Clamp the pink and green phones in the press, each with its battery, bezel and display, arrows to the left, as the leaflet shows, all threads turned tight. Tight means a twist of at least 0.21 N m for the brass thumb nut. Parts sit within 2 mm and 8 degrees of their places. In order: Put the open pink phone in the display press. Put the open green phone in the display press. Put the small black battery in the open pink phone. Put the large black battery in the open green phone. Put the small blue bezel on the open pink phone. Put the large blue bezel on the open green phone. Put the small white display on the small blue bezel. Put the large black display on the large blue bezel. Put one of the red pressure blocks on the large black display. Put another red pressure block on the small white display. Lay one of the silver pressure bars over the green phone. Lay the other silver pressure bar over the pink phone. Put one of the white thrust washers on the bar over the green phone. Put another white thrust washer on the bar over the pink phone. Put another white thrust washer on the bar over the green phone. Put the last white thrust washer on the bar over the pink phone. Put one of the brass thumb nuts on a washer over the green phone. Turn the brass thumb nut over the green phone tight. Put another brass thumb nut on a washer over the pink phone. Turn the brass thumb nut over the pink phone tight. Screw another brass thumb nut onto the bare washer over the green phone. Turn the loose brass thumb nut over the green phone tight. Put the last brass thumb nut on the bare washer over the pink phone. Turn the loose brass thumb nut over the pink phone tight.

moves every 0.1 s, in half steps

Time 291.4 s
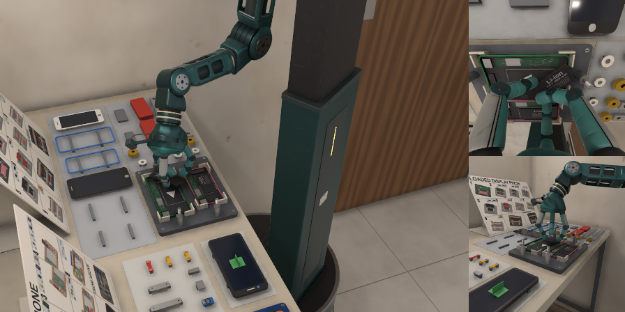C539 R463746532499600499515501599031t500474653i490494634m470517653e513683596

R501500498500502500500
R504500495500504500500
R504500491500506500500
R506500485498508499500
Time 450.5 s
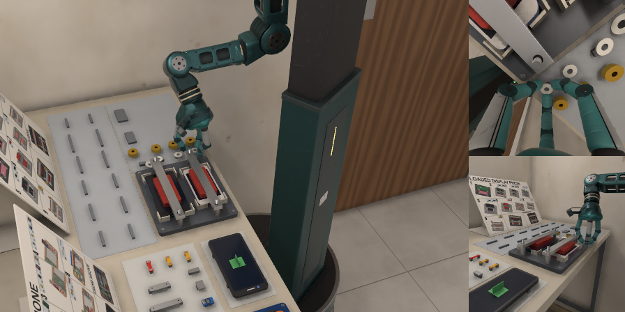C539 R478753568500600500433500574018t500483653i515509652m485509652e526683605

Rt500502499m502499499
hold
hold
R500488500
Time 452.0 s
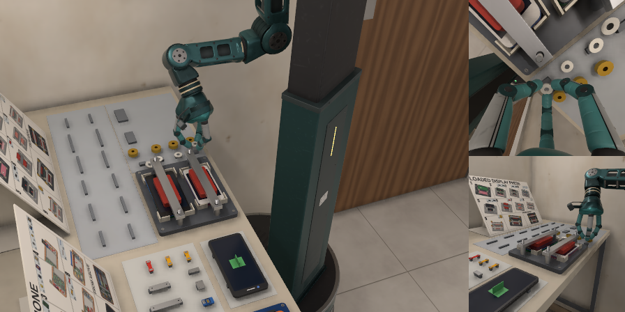C539 R478747568500600500433500574018t500483653i515509652m484509652e527683605

R499474484500504500500
R496450452500510500500
R493432420500516500500
R491440393500522500500i498499499
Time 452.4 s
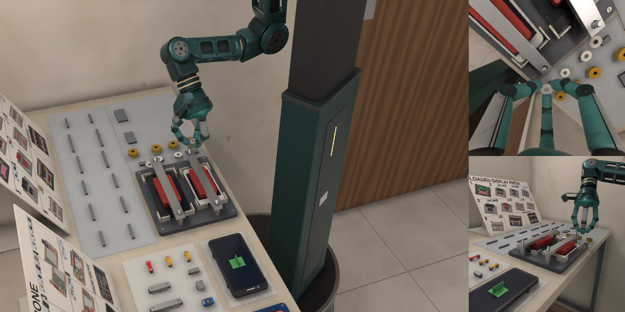C539 R477737559500600500439500579018t500483653i515509652m484509652e524683605

R490460377500526500500
R490480370498528499500
R490496370498528499500
R489508372498528499500
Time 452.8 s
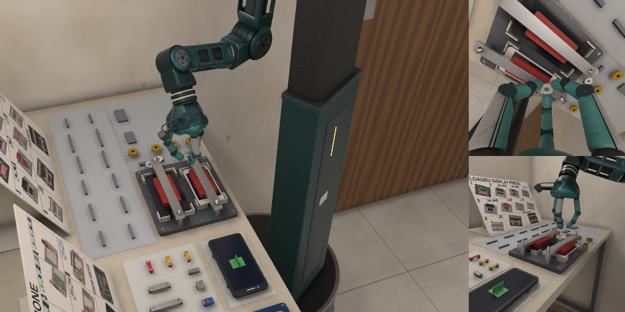C539 R475732532500600501455499589018t500483653i515509652m484509652e512682595

R488514373497528500500
R489518374497528500500
R491518383499524502500
R491510408499518502500
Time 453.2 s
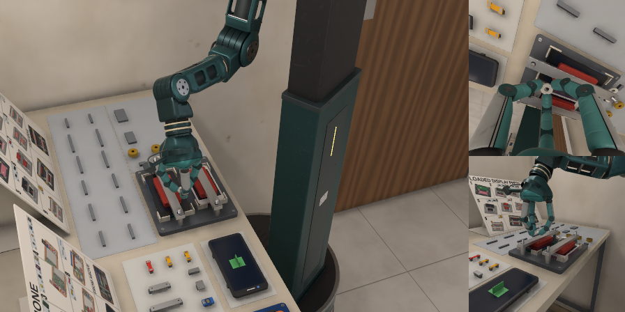C539 R473735505500600501473499596018t500483653i515509652m484509652e504678577

R493504442497512500500
R496502475497508500500
hold
R499500502
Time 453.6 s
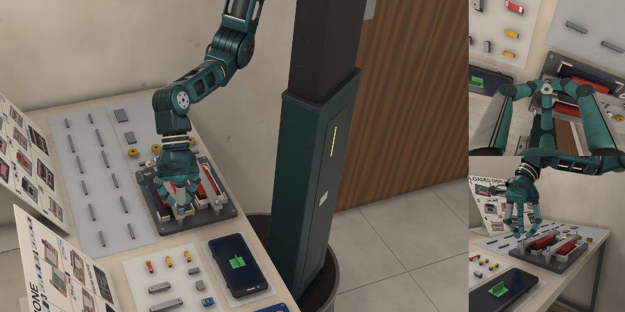C539 R472736497500600500480500598018t500483653i515509652m484509652e502675571

hold
hold
hold
hold
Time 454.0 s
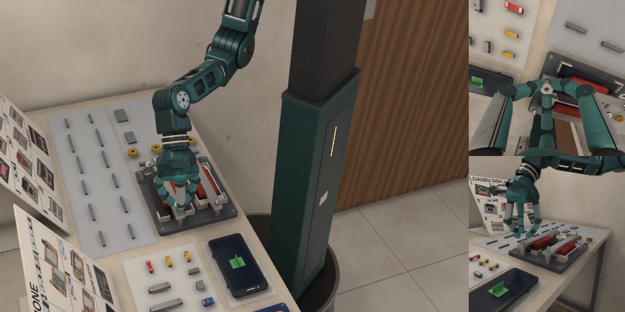C539 R472736497500600500480500598018t500483653i515509652m484509652e502675572

hold
hold
hold
R500504500
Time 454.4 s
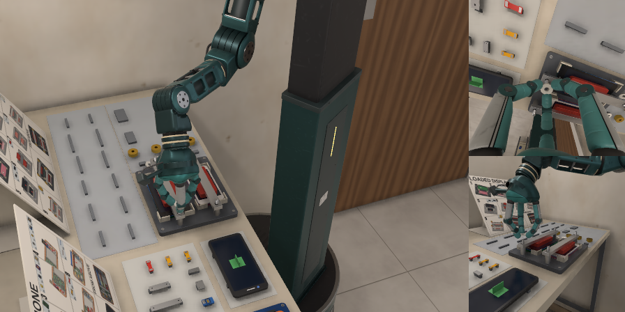C539 R472736497500600500480500598018t500483653i515509652m484509652e502675572

R500510500
R499518502
R499522502
R502518501
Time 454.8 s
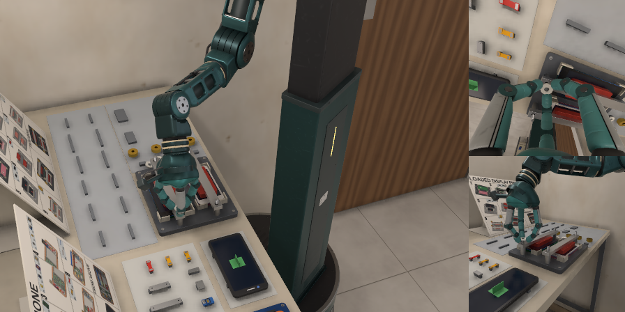C539 R472740498500600500480500598018t500483653i515509652m484509652e501675572

R500512500
hold
hold
hold
Rt500501500i499499500m501499500
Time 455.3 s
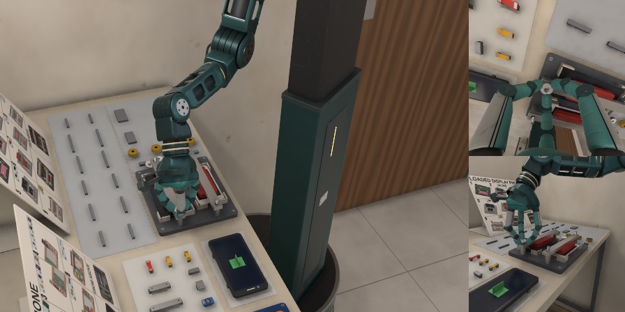C539 R472741498500600500480500598018t500483653i515509652m484509652e501675571

Rt500499500i499500500m501500500
Ri501500500m499500500
Rt500498500i502501500m498501500
Rt500498500i503502500m498501500
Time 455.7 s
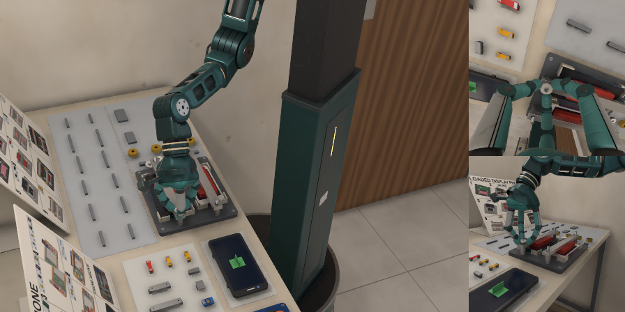C539 R472741498500600500480500598021t500481653i516509652m483510653e501675571

Rt500497500i503502500m497502500
Rt500497500i504502500
hold
Rt500498500
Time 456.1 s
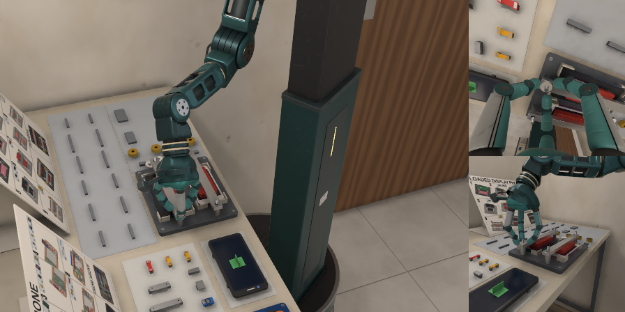C539 R472741498500600500480500598028t500478653i520511652m480511653e501675571

hold
hold
hold
R499478512
R497460530500504500500
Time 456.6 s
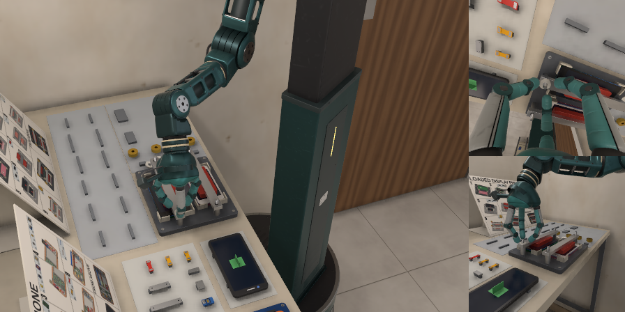C539 R472738499500600500480500598029t500477653i520512652m480511653e502676572

R495466566500510500500
R491484601500516500500
R490494623500518500500
R489500632503520500500
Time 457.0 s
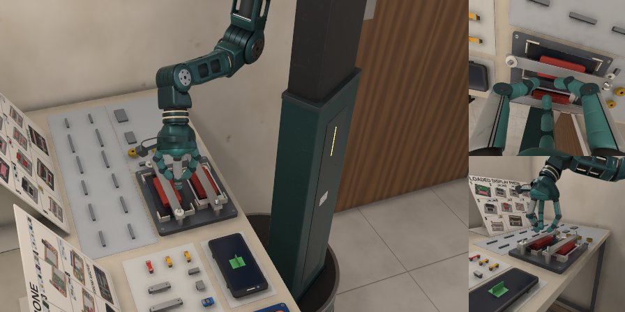C539 R470734521500600499491501600029t500477653i520512652m480511653e508681588

R489502634503520500500
R489502632503520500500
R490504630502520501500
R489510627502520501500
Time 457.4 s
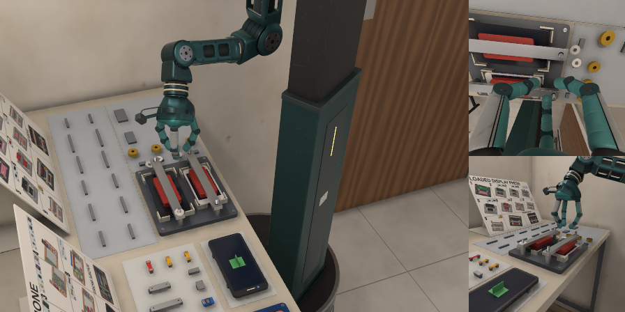C539 R468735549500600499506501600029t500477653i520512652m480511653e521683603

R491532608503516500500
R493554582503512500500
R495558546
R497548518
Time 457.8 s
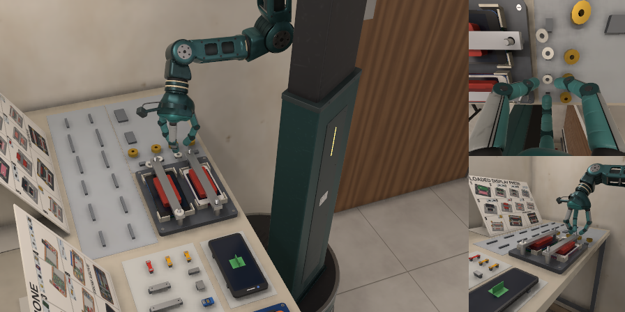C539 R466745563500600500513500599029t500477653i520512652m480511653e529682606

R499528504
R500510500500502500500
hold
hold
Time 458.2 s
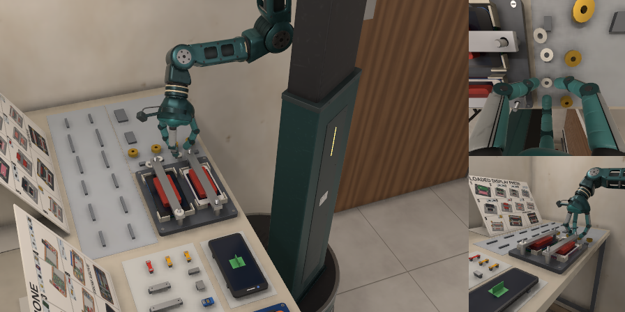C539 R466747563500600500514500599029t500477653i520512652m480511653e529682606

hold
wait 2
R502504501
R503510502
R502520501
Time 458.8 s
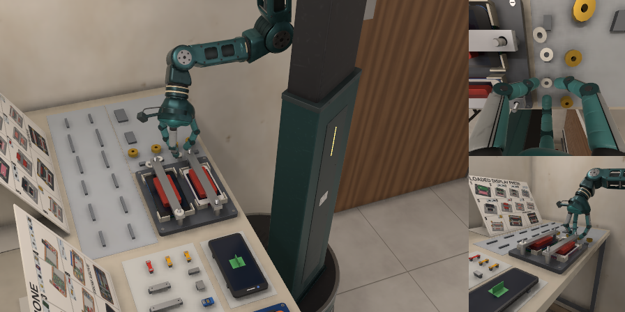C539 R466748563500600500514500599029t500477653i520512652m480511653e529682607

R500526500
R500522500
R500516500
R500508500
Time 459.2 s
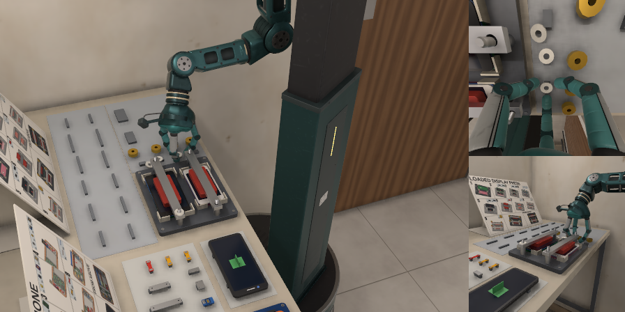C539 R467753563500600500514500599029t500477653i520512652m480511653e529682606

hold
hold
Rt500506500i496498500m505497500
hold
Rt500506500i496498500
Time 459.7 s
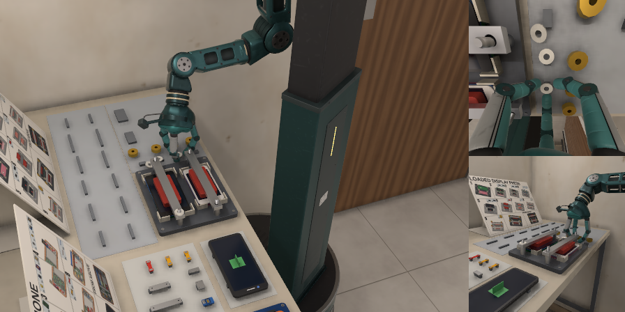C539 R467753563500600500514500599022t500481653i518510652m483510653e529682606

Rt500506500i496498500m505497500
Rt500503500i496498500m505497500
Rt500502499i498499499m503498499
Rt500502498m503499498
hold
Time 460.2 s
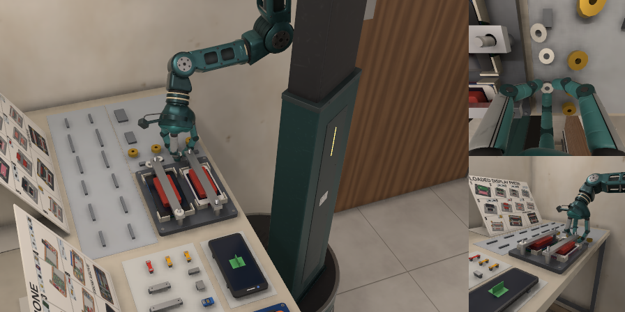C539 R467753563500600500514500599018t500483653i516509653m486508653e529682606

hold
hold
R500488500
R500474500
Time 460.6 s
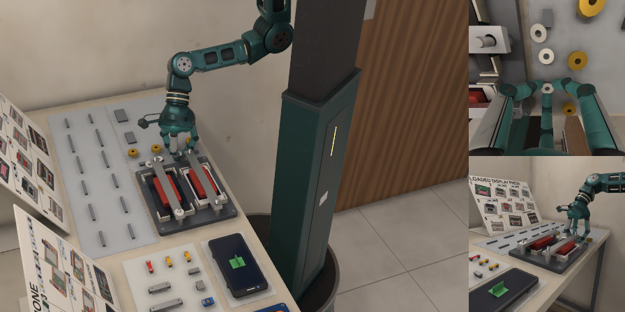C539 R467752563500600500514500599018t500483653i516509652m485508653e529682606

R500472500
R500478500
R500488500
R500496500
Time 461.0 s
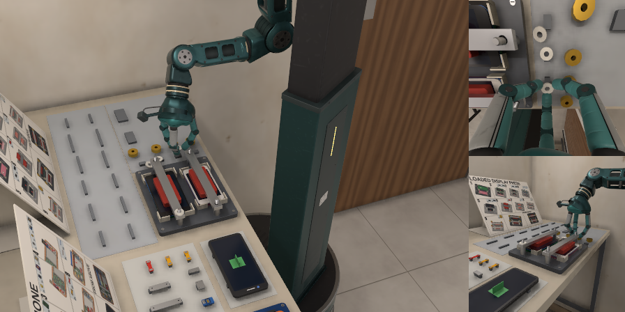C539 R467747563500600500514500599018t500483653i516509652m485508653e529682607

hold
hold
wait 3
R501486496
R506468489500498500500
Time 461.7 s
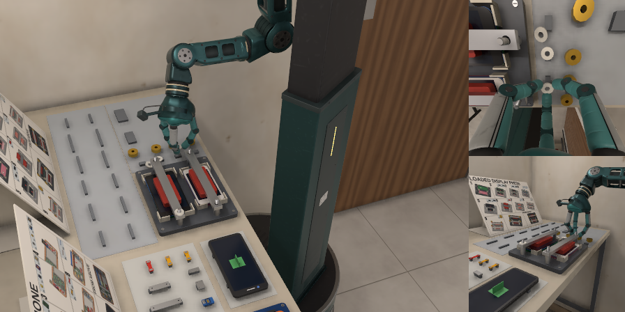C539 R467745563500600500514500599018t500483653i516509652m485508653e529682607

R518452463500492500500
R531444436500488500500
R542460411500484500500
R550484397500482500500
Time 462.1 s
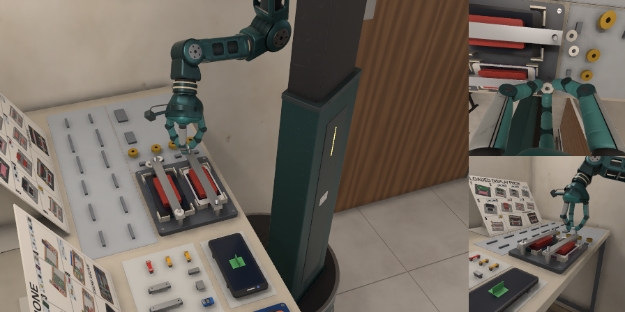C539 R474736548499600500504500600018t500483653i516509652m485508653e527683608

R553496390500482500500
R553500390498482499500i497498499m502499499
R553500390498480499500
R552500391498480499500
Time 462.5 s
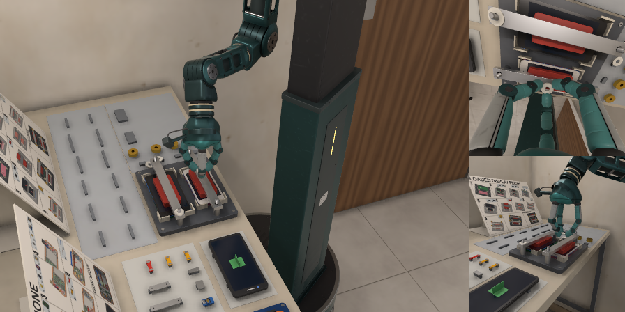C539 R485736525499600501490499600018t500483653i516509652m485509653e518683600

R551500396498482499500
R547500405498484499500
R532500431498488499500
R519500462
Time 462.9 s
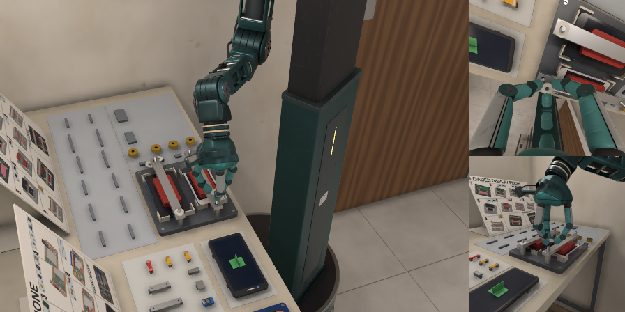C539 R494736507499600501480499598018t500483653i516509652m485509653e514681587

R506500485498498499500
R500500497498498499500
hold
hold
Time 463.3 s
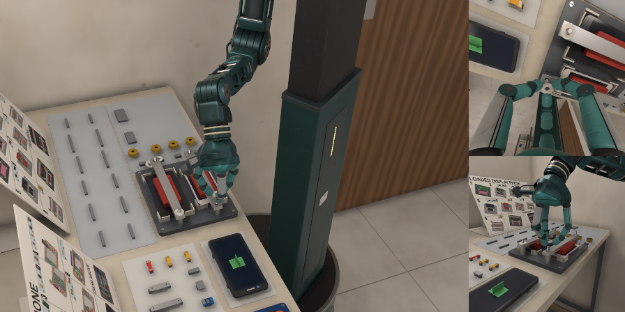C539 R494736506500600500479500598018t500483653i516509652m485509653e513681585

R500500500
hold
hold
R500504500
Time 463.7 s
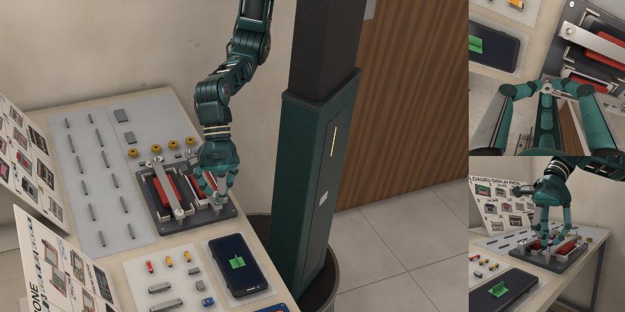C539 R494736506500600500479500598018t500483653i516509652m485509653e513681585

R500510500
R500518500
R500524500
R500520500
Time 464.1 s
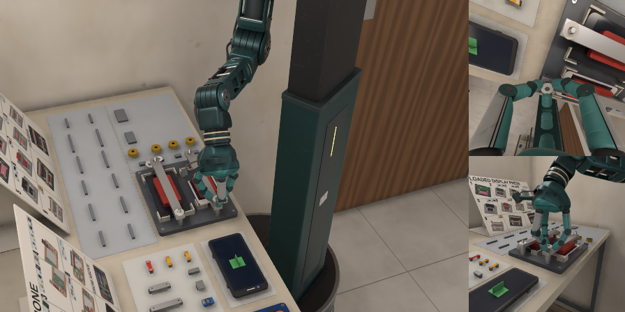C539 R494740506500600500479500598018t500483653i516509652m485509653e513681585

R500514500
hold
hold
Rt500501499i499499499m502499499
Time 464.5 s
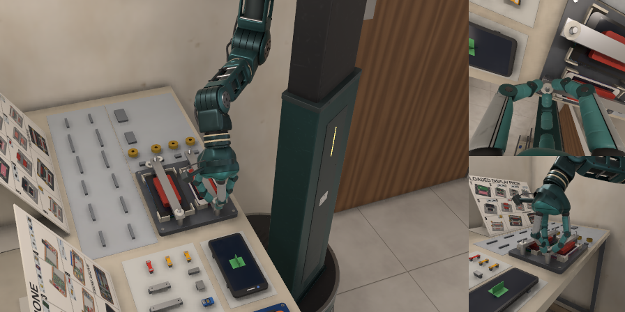C539 R494741506500600500479500598018t500483653i516509652m485509653e513681585

Rt500501500i499500500m501500500
Rt500499500i501500500m499500500
Rt500499500i501501500m499501500
Rt500498500i502501500m498501500
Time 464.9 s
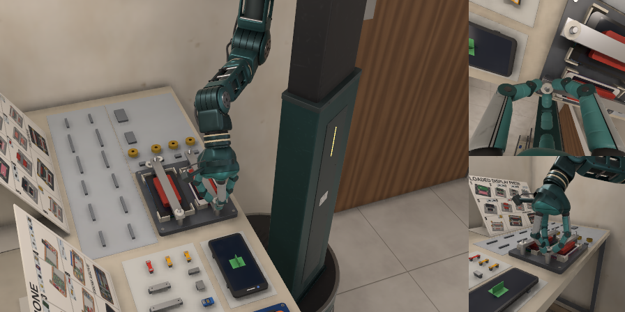C539 R494741506500600500479500598020t500482653i516509652m484509653e513681585

Rt500497500i503502500m498501500
Rt500495500i505503501m496503500
Ri506503501
Ri506503501
